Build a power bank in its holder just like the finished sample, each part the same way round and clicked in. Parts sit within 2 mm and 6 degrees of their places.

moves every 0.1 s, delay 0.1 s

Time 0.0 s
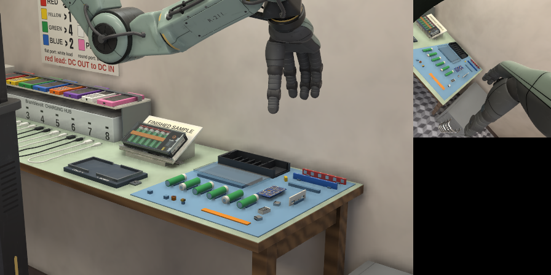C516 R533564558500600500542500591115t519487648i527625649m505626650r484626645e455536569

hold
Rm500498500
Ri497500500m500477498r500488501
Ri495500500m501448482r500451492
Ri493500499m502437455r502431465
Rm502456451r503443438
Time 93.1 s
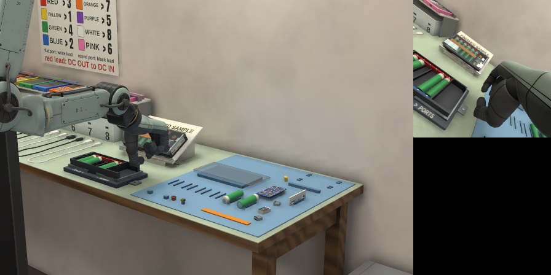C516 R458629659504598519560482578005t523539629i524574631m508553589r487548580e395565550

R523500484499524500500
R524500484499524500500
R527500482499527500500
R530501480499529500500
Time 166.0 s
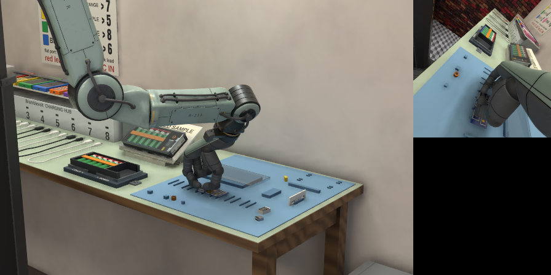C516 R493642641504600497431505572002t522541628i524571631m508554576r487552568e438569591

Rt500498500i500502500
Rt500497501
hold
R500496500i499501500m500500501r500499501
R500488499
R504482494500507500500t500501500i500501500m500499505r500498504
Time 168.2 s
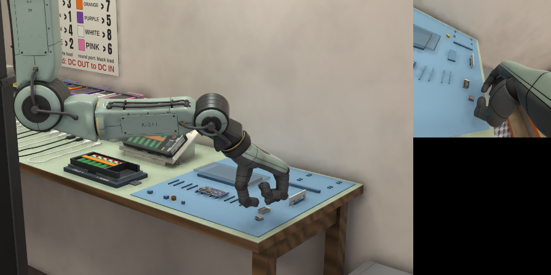C516 R526634595502600502593497537004t522539629i524574631m508553589r487548579e413572582

hold
R499508504500499500500t500499500i500501499
R498516508500498500500
R498517507
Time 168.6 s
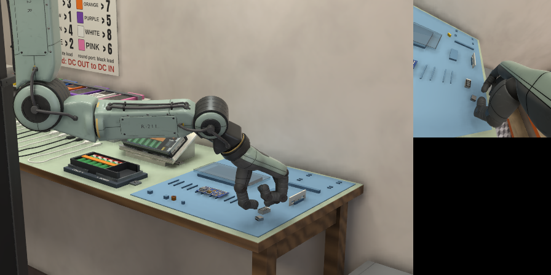C516 R526637596502600501592497538005t522539629i524574630m508553589r487548579e413572582

R499514504
R499511502
R500507501
R500504500
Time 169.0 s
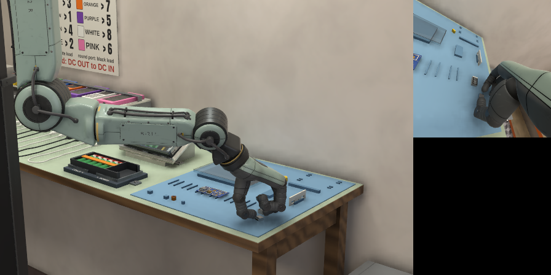C516 R525642598502600501592497539006t522539629i524575630m508553589r487548579e413572582

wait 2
Rt500502500i500499501
Rt500505500i500496501
Ri500495500
Rt500504500i500494500
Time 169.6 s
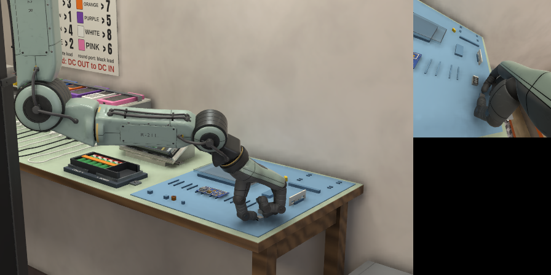C516 R525643598503600501592497539003t522541629i524573631m508553589r487548579e413572582

Rt500498500i500499500
Rt501501498i501496498m500500499r500500499
R500499500t501502498m500500497r500500497
R500492500t500504498i501496498m500500496
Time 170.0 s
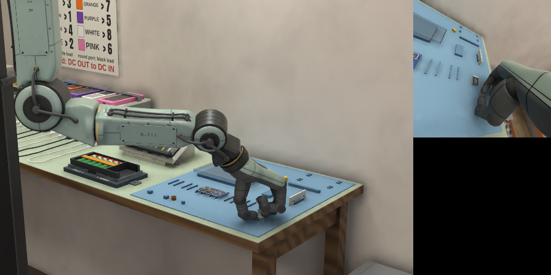C516 R525643598503600501592497539001t522542629i524570631m508553589r487548579e413572582

R499484502500499500500t500505498m500500496r500500497
R493478511500497500500i501495498m500500497r500501497
R485477522500494500500t501506498m500500497r500501497
R476484536500489501500i501494497m500500497r500501497
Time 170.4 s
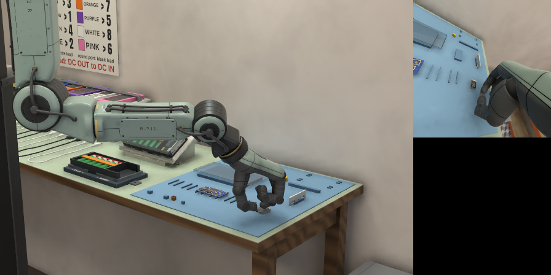C516 R524637600503600501591497540000t522542628i525570631m508553584r487549575e411572582

R470493548500486501500t501507497i501493496m500500497r500501497
R467498552500485500500
R467501550501485500500t501509496i501492496m500500498r500501498
R472503543501487501500
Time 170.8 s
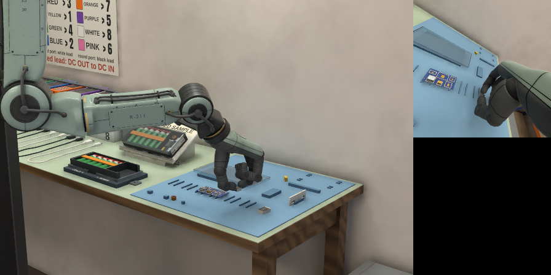C516 R512632619503600501582498557000t523542629i525570631m508553580r487550571e404572579

R478505534501490501500t501510496i502491495m500501497r500501498
R487508520501494501500
R494511509
R498508503t501510495i501490494m500500499r500500498
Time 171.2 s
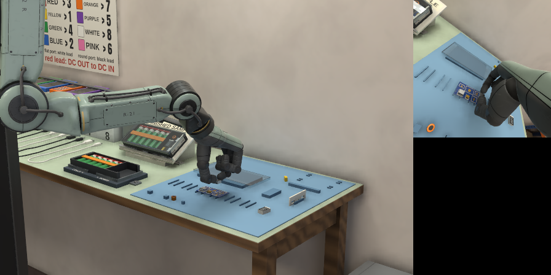C516 R502634633502600501573498569000t523542629i525570631m508554577r487551569e403571576

hold
hold
R501506499501499500500t501512493i502488493
R502512498t502514493i503487493m500500501r500500501
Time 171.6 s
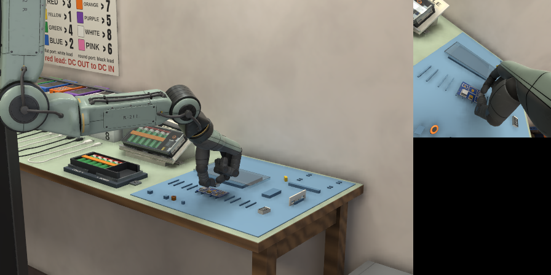C516 R501636634501600501573498569000t523542629i524570631m508554577r487551567e403571576

R501511498t502514492i503486492r500500502
R500508499t502515492m500500502
R500505500i502485492
R500504500t501516491i502485491
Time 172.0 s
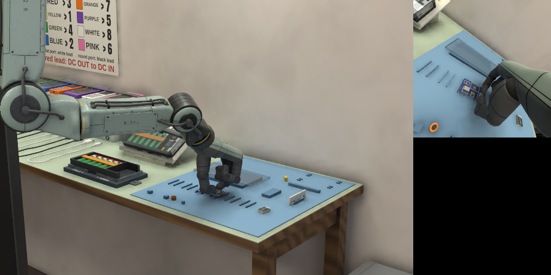C516 R502641634501600502572498569000t523542629i525570631m508554578r487551569e404571577

R499506499
R498510498t501517491i501484490m500500499
R497513497
R496516498i500483490
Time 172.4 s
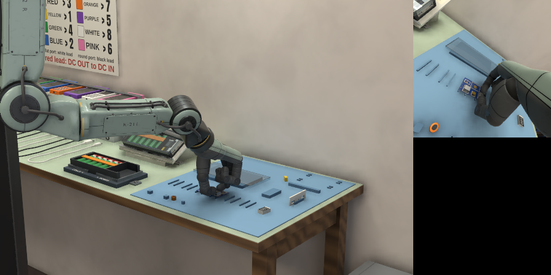C516 R502642634502600503572497569000t523543628i528569631m508554578r487551569e404571577

R496515498t502518491i493485492r500500499
R497512498498499500500t504519491i496484492m500500499
R499508498i503482490
R500504499
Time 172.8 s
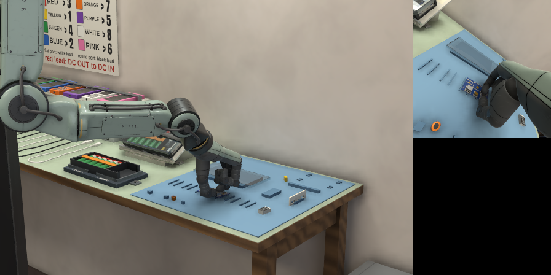C516 R502642634503600503572496570001t519541628i524569630m508554577r487551568e403571577

R500501500t506521489i504481489m500500499
R500499500
hold
R500500500
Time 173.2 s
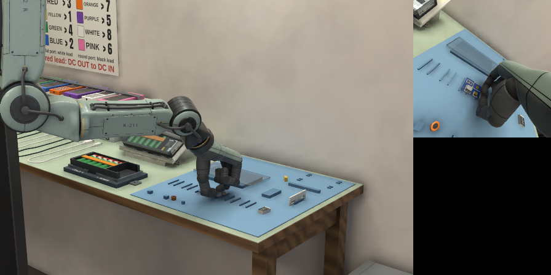C516 R502642634502600502572497570001t519542628i525569630m508554576r487551568e403571577

hold
hold
Rt503511495i502490495
Rt501500500i500499500
Rt500499500i500501500
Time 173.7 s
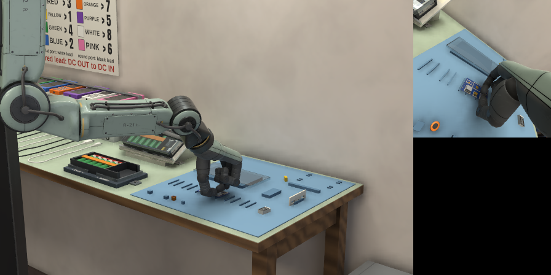C516 R502642634502600502572497570001t519542628i525569631m508554576r487551568e403571577

hold
Rt500498500i500502500
Rt500498500
Rt500498500i500502500
Rt500499500i499502500
R501496500
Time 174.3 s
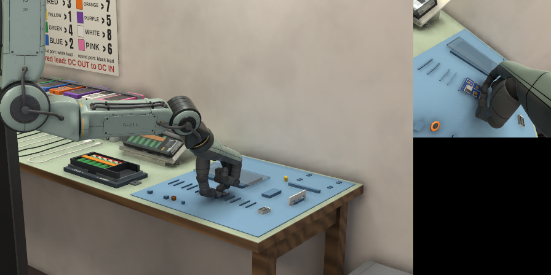C516 R502642634502600502572497570004t519539628i525572630m508554576r487551568e403571577

R501488500t501500500m500499503r500499503
R507482504500499500500t502501500m500500507r500499506
R517480510500495500500t502501500m500500507r500497508
R530483518500492500500t502501500m499500507r500499506
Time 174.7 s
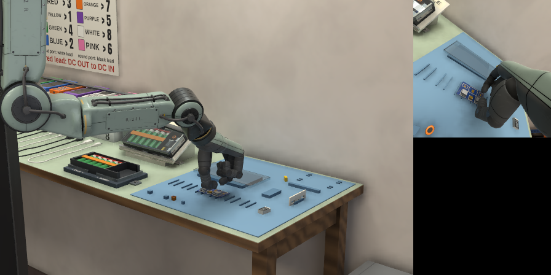C516 R504636635502600502570497571004t520539628i524573631m508553581r487550573e404571577

R542490524500489501500m499499506r500499505
R548496527500487501500
R549498527500487500500m500500503
R547498527500488500500
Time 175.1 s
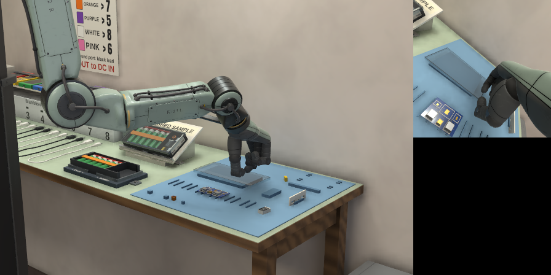C516 R522633645501600502557498582003t522540628i524573631m508552588r487548579e425572585

R544498525501488500500
R542499524501489499500
R539499522501490499500
R535498520500491499500
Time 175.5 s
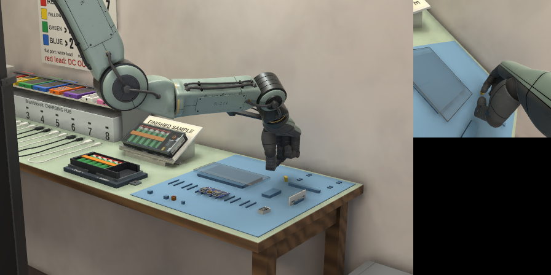C516 R541632656500600502542498591004t522540628i524573631m508552589r487548579e451565595

R526499515500493499500
R514503508501496500500
R505505503
R501503500500500499500
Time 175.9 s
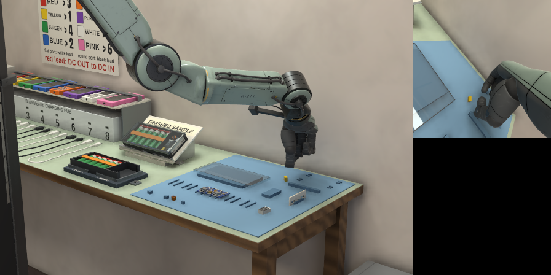C516 R551633662500600503533498594004t522540628i524573631m508552589r487548579e467556601

hold
hold
hold
R495506501500488496500t501499500i500502500
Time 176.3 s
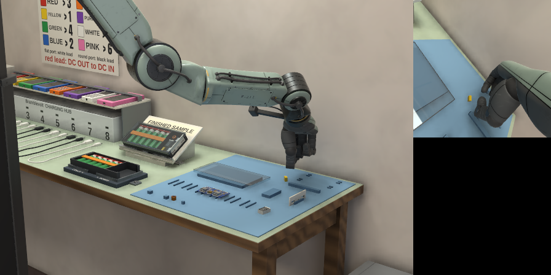C516 R551633662501600502533498594004t522540628i524573631m508552589r487548579e468556601

R490511502500475491500
R489513502499473490500t500499500
R492513501499483494500
R495513500
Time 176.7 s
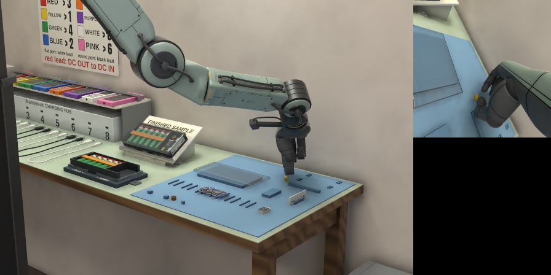C516 R548638663512599503502497600006t522539628i524575631m508553589r487548579e469554602

R497510500
R499507500
hold
hold
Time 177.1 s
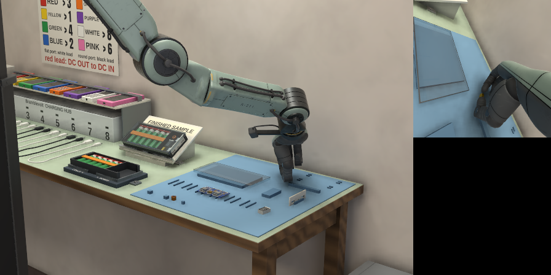C516 R547642663512599503500497600006t522539628i524575631m508553589r487548579e471553602

R500500500
hold
Rt500502500i500498500
Rt500505500i500495500
Ri500495500
Ri500495500
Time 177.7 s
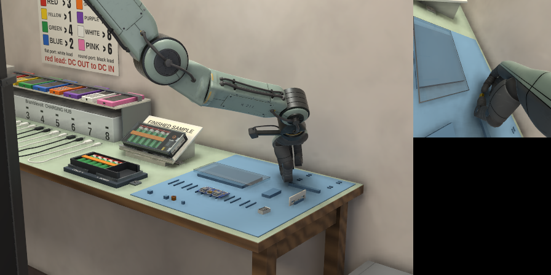C516 R547642663512599503500497600003t522541628i524573631m508553589r487548579e471553602

Rt500499500i500498499
Rt501501498i501497497m500500498r500500498
R500499500i501497498m500500497r500500497
R500493500t500504499i500496499m500500496r500500497
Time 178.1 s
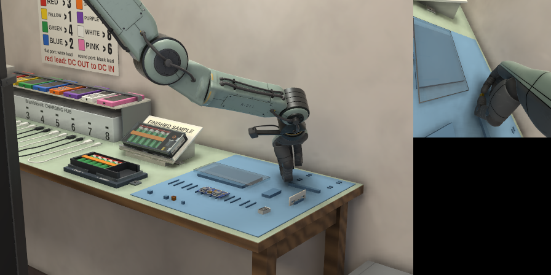C516 R547642663512599503500497600001t522541628i524570630m508553589r487548579e471553602

R498485499500499500500t500504499i500496499m500500497r500501497
R488480496500494500500t500505498m500500497r500501497
R475480491500489500500t501506498i501495498m500500497r500501497
R460486486500483500500t501507497i501494497m500500497
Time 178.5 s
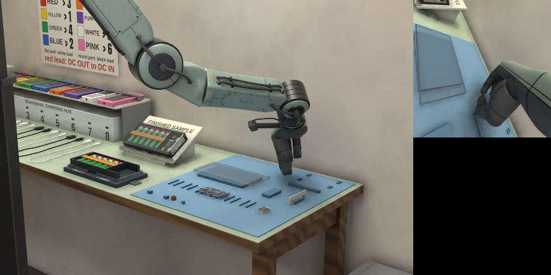C516 R545636662512599504496497600000t522542629i524569631m508553584r487549574e467556601

R449493483500478501500m500500497r500501498
R444498481500476501500t501508496i502493496r500501498
R444500480500476501500t501509496i502492496m500500498r500501498
R445501481500476501500
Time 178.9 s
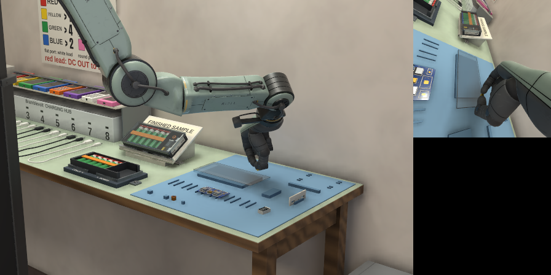C516 R525632655511599508467497594000t522542629i524570631m508553580r487551572e453564595

R447502482500476502500t501510496i501491496m500501498r500500498
R455503485499480502500
R464503488499484502500t501510495i501490495m500501497r499501498
R478506493499490501500
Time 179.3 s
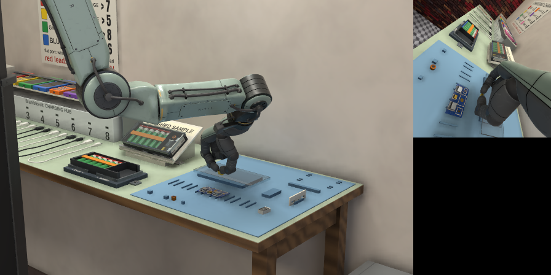C516 R502632648508599511438497578000t522542629i525570631m508554578r487551569e441569591

R489509497500495501500
R497507499
R500502499
hold
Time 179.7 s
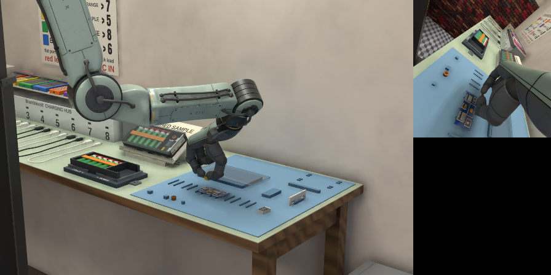C516 R496635646506599511430496571001t522542629i524570631m508554576r486552568e438569590

hold
R501506499500501500500t502513493i503488493
R502512499500502500500t502516491i503485491m500500501
R502512499i503484491r501499501
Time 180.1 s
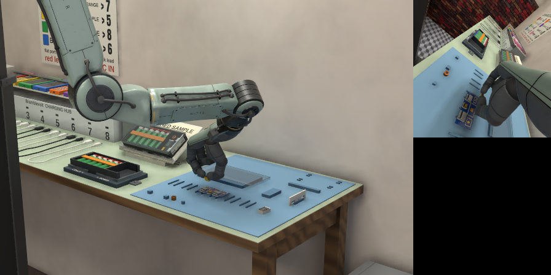C516 R496636645506599511431496572000t522542629i525570631m508554576r486552568e438569590

R501508499t503517491
R500505500t503518490i503483490
R499504500
R500507499i501482489
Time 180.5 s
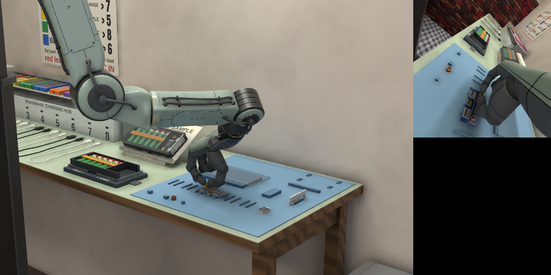C516 R497640645506599511432496573000t523543629i527570632m508554577r487551569e439569590

R501511498
R502514498t503518490i503480487r500500499
R503515497
R503515498
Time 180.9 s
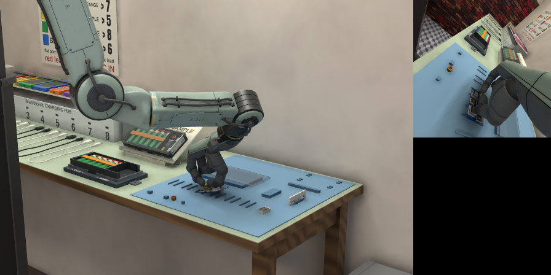C516 R496641645506599512431496572000t521545626i524573632m508554577r487551569e439569590

Rt504517493i505476486m500500499
R503509500
R501505501
R499504502
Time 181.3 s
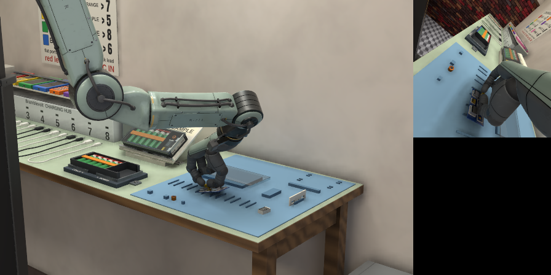C516 R496641645507599512431496572000t521546625i524573632m508554576r487551568e439569590

R498504502
R497503503
R496501503
Rr499501499
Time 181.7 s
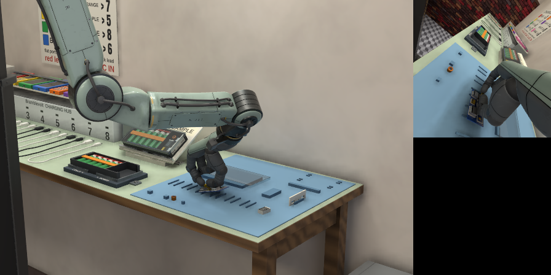C516 R496641645506599511431496573000t521545626i524572633m508554576r487551568e438569590

hold
Rt504511497i505476482
R500499500t502504503i504480485
hold
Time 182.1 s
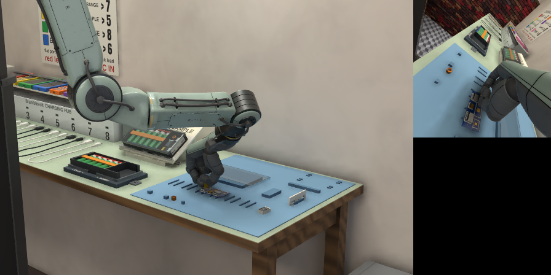C516 R495641646506599511431496573000t524560616i525565632m508554576r486552567e438569590

Rt501502505i504482487m500500499
R501502500t501499506i503486489m500501497r500501498
R501505499t500496508i502490492
R501508498t500495508m500500499r500500499
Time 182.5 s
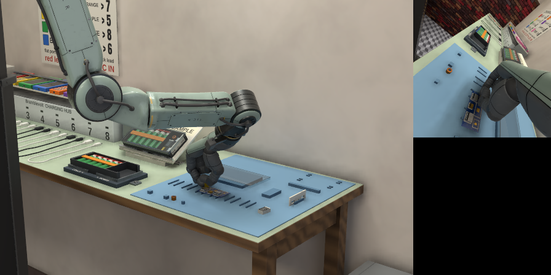C516 R495641646506599511431496573000t524560617i525565633m508554575r486552567e438569590

R502511497m500499501r500500501
R502513497t500497507i503487491m500499502
Rt500498507i503485490
R501509498t501499506i504483489r500499501
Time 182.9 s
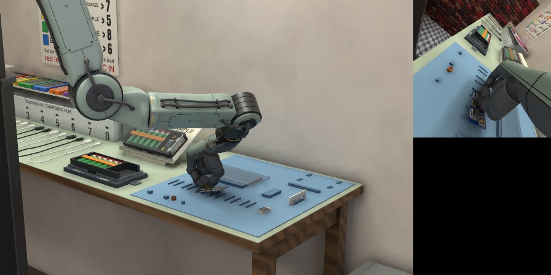C516 R495642646506599512431496573000t524561617i524566633m508554575r486553567e439569590

R500504500t501501505i504481487
R498500501499500500500t501502504i504480485
R499497501t501503503i505479484
R499497501t501504503
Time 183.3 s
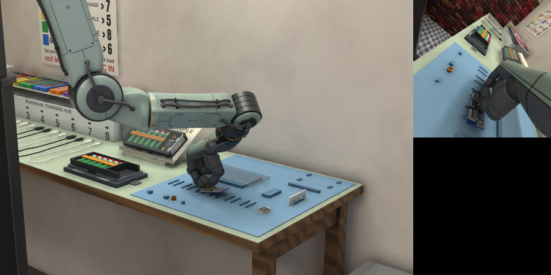C516 R495642646506599511432496573000t524561618i525565633m508554575r486552567e438569590

hold
hold
Rt501500504i504482486r500500499
Rt500497506i503486489m500501499r500501498
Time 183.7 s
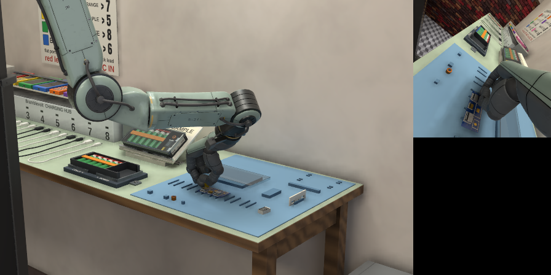C516 R495641646506599511432496573000t524561618i525565633m508554575r486552567e438569590

Rt500495507i503488491m500501500r500501500
R500499500t499489509i501496494m500499506r501498505
Rt498482510i498504496m500496510r501496511
Rt497480510i495508497m500499509r500498509
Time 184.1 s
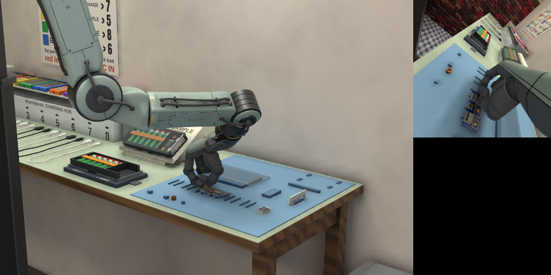C516 R495641646506599511432496573000t525560618i529564633m508554577r486552568e438569590

Rm500500508r500499507
Rm500501506r500500504
Rt499496502
Rt500497502m500500501r500500501
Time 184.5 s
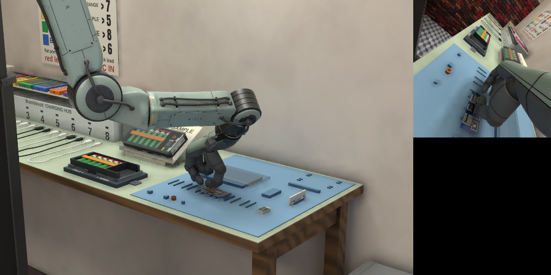C516 R495641646506599511432496573001t522542627i524572630m508552588r487549579e438569590

R500500499t500497502
R500497499t500497502
R502495499498500497500
R505494498493501492500
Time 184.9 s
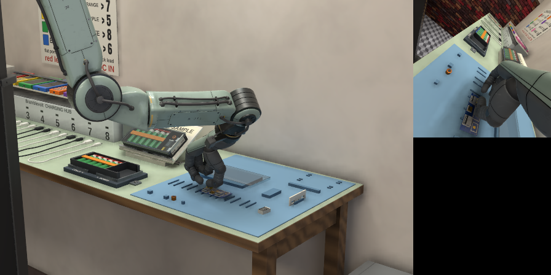C516 R495640646506599511432496573004t522539629i524572631m508552589r487549580e437569590

R508494497492502492500t500501499
R509494496496501496500
R509496496
hold
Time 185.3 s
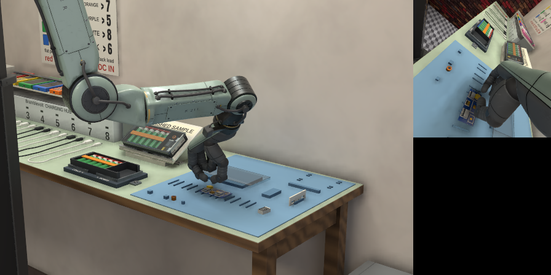C516 R498637644515599502433509574004t522539629i524572631m508552589r487549580e435570590

hold
R499500500
hold
hold
